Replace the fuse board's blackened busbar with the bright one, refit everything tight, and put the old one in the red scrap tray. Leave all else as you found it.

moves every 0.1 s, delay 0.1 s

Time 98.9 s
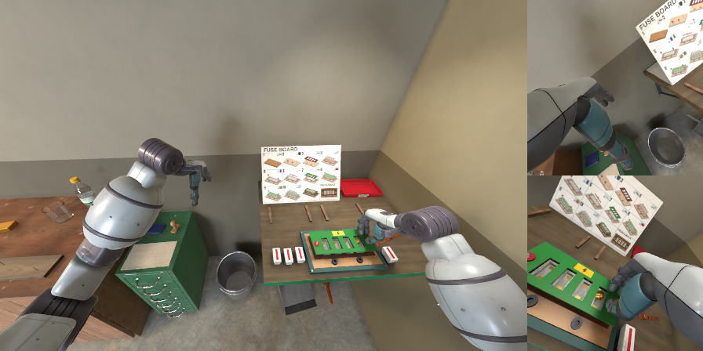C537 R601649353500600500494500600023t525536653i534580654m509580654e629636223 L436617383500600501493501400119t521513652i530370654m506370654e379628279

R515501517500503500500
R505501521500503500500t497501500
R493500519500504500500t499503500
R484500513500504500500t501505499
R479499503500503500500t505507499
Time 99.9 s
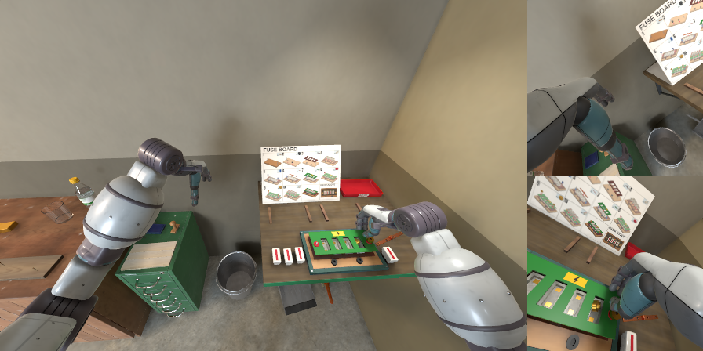C537 R598649356500600501507499600014t524546651i534580654m509580654e625639226 L436618383500600501493501400119t521513652i530370654m506370654e379628279

R522501493500504500500t502488502
R523502504500504500500t497491501
R518502515499504500500t495496501
R510500521499503500500t494502500
R497500522500503499500t494507499
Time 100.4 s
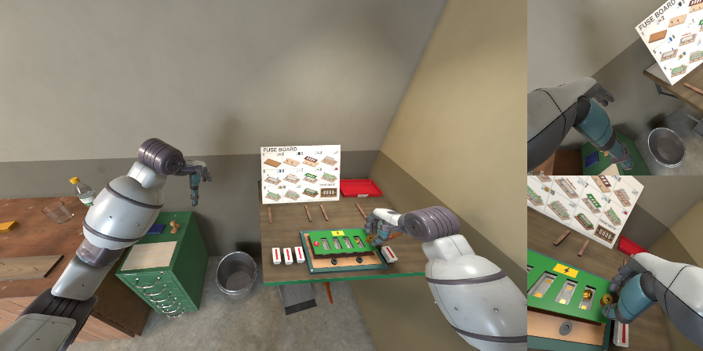C537 R607650356499600500514500599036t526524655i534580654m509580654e626638228 L435617383500600501493501400119t521513652i530370654m506370654e378628280

R486501518501504499500t498514498
R477500509501504500500t503514498
R475500497500504500500t508511499
R478500486500504500500t514506500
R488500477500504500500t509499501
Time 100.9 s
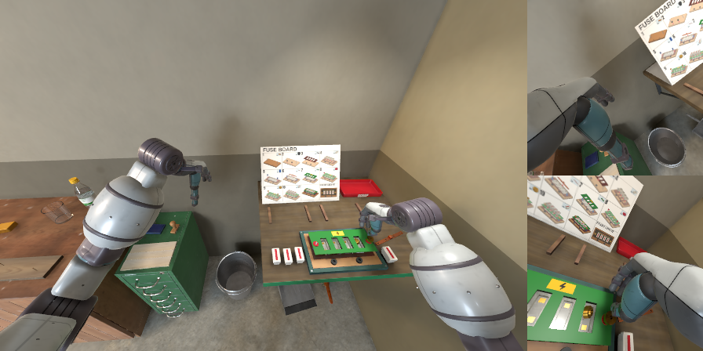C537 R600649360500600500519500598017t520542651i534580654m509580654e621641231 L435617383500600501493501400119t521513652i530370654m506370654e378627279

R503500476500504500500t504496501e497505479
R516500481500504500500t499495501m500501500e501501481
R523501492500504500500t496494501e505498488
R524500503500504500500t494495501i500500501
R519501514500503500500t494499500
